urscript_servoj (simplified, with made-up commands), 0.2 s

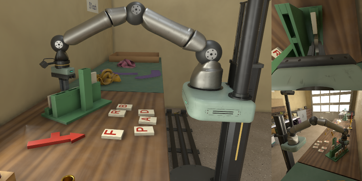R joints 1 58 20 62 -19 63 -45, 703 110 85, 0 0 -100, 90 -43 0, 11. Torso joints 457. Base. Camera 275 971 374, 10 -95 -30, -99 -11 0
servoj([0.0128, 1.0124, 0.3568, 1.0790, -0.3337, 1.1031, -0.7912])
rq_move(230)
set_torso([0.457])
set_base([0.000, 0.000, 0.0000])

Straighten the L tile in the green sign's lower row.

servoj([0.0131, 1.0139, 0.3566, 1.0811, -0.3340, 1.0994, -0.7914])
rq_move(207)
